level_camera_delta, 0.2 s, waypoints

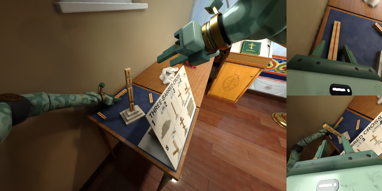R 77 133 318, -56 63 53, 83 39 41, 46. L -198 507 557, 44 56 70, 85 0 -53, 58. Base. Camera 523, 0 66 75, 100 0 0

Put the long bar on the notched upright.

R500500500501499499500 L500500500501499500455 B500500500
